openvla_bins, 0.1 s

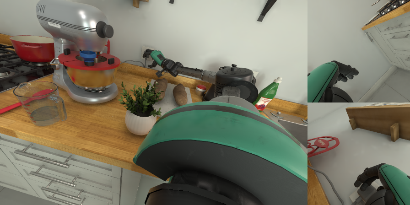R -41 -267 780, -56 -3 83, -40 -87 -30, 49, tips 16 15 124, 23 78 125, 6 79 125, -10 40 66, -21 39 60. L -539 330 -31, -52 57 63, 70 71 -7, 96, tips 15 12 123, 21 -106 124, 4 -106 125, -13 -107 122, -28 -104 102. Base. Head -66 29. Camera 1255, 18 -82 -54

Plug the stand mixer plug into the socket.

128 127 129 128 128 128 129 128 128 128 128 128 128 128 128 128 128 128 128 128 128 128 128 128 128 128 128 128 255 128 128 128 128 128 128 128 128 128 128 128 128 128 128 128 128 128 128 128 128
